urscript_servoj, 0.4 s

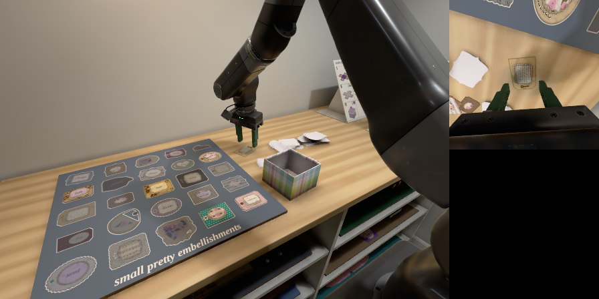R joints -1 56 70 -11 52 -103, 671 -91 38, 5 -14 -99, 94 33 0, 56. Torso joints 461. Base. Camera 84 320 403, 77 -41 -49, -48 -88 -1
servoj([-0.0088, 0.9796, 1.2208, -0.1840, 0.8995, -1.7917])
rq_move(124)
set_torso([0.461])
set_base([0.000, 0.000, 0.0000])

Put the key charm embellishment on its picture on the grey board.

servoj([0.0357, 0.9998, 1.1416, -0.0033, 1.0018, -1.9475])
rq_move(135)
set_base([0.000, 0.000, 0.0001])
